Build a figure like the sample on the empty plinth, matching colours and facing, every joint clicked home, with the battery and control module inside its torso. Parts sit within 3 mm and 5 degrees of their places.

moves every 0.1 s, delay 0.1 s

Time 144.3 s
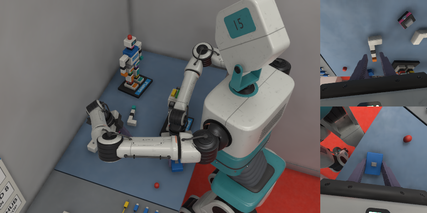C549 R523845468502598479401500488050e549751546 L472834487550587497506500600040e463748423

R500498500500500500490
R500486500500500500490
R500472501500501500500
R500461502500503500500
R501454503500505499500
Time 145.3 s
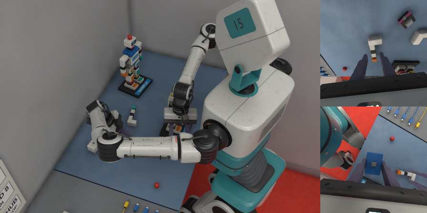C549 R524809473499598479400499502049e554732554 L472834487550587497506500600040e463748423

R503455524500507499500
R503459530500507499500
R503462535500507499500
R502467540501507500500
R500474544501507500500
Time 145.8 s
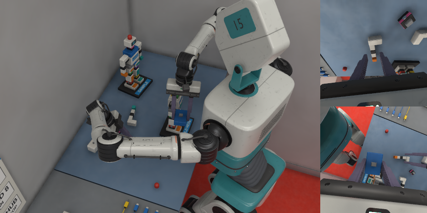C549 R525785489497598479401500515049e567720565 L472834487550587497506500600040e463748423

R497482547500507499500
R495489549500508499500
R493497548501508500500
R493504544501506500500
R493509533501505500500
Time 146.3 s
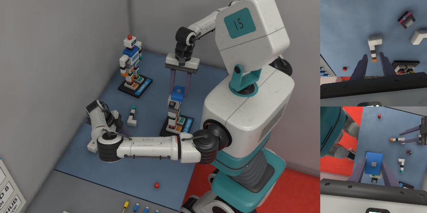C549 R523778515494598480404500529049e582720577 L472834487550587497506500600040e463748423

R495512520501504500500
R497508509
R499502502500501500500
R500500500e501496499
hold
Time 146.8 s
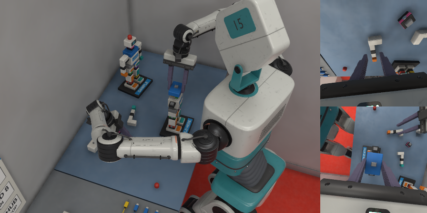C549 R521782523493598480406500533049e586724580 L472834487550587497506500600040e463748423

hold
R499504500 L506508499499501499500
R499508500 L511515498
R499510499 L512519498
R500510499500500501500 L511518499
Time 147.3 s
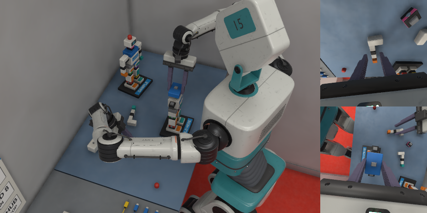C549 R521784523493598480406500533049e586724580 L475839486550586496507500600040e463750424

R500511500 L509515499
R500512501 L506510499
R500512499 L503506500
R500512499501500499500 L501502500
hold
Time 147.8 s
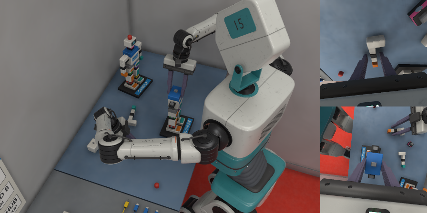C549 R521789523492598481406499534049e586726581 L479845486550586496507500600040e463753424

hold
R500512499
hold
R500508499
R500501500500500500500
R500498500
